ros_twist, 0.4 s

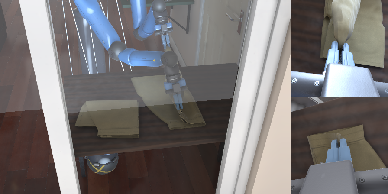R 735 -225 105, 41 -15 -90, -64 -75 -17, 5. L 450 47 213, 50 -28 -82, -65 -75 -14, 9. Base. Camera 1422 -1280 1037, -53 62 -58, 76 65 0

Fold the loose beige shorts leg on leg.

right_twist: {linear: {x: 0.000, y: 0.000, z: 0.000}, angular: {x: 0.00, y: 0.00, z: 0.00}}
right_gripper: {position: 0.000}
left_twist: {linear: {x: 0.000, y: 0.000, z: 0.000}, angular: {x: 0.00, y: 0.00, z: 0.00}}
left_gripper: {position: 0.005}
cmd_vel: {linear: {x: -0.001, y: -0.001}, angular: {z: -0.001}}
